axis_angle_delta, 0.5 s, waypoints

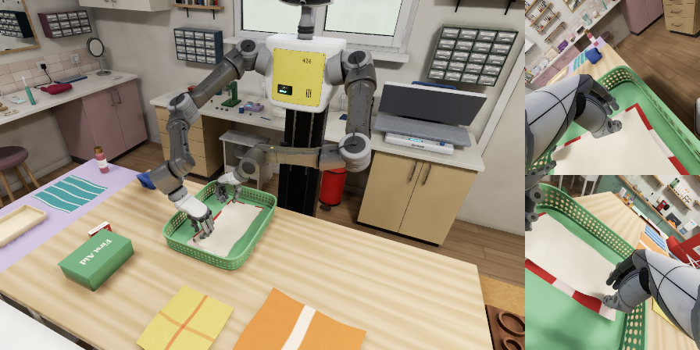R 710 -126 915, 0 0 -100, 2 100 0, 21, tips 16 32 134, 25 69 136, 7 69 135, -11 70 131. L 511 -122 915, 0 0 -100, 1 100 0, 20, tips 16 -33 134, 25 -69 135, 7 -69 135, -11 -69 131. Base. Camera 1340 361 1658, -77 -32 -55, -40 92 2

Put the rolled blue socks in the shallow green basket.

right position: -0.5 -2.2 5.9; rotation: 0.62 0.33 -0.71 0.4; gripper: 3.6; thumb: -0.1 -0.9 0.0; index: 0.0 0.9 0.0; middle: 0.0 0.9 0.0; ring: 0.0 0.9 0.0
left position: -0.1 -0.1 6.1; rotation: 0.13 0.24 -0.96 0.4; gripper: 3.5; thumb: -0.1 0.9 0.0; index: 0.0 -0.8 0.0; middle: 0.0 -0.9 0.0; ring: 0.0 -0.9 0.0
base: 0.0 0.0 0.0
